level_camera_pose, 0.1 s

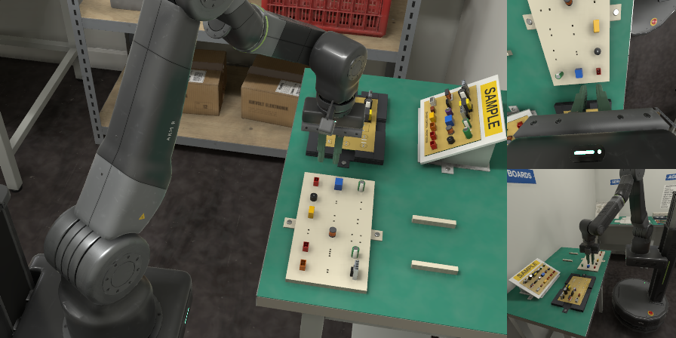R 156 900 976, 0 100 0, -98 0 18, 17. Base. Camera 960, 1 69 72, 100 -1 0
R539725494500600500402500518017 B500500500

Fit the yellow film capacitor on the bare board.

R534725481500600500402500517017
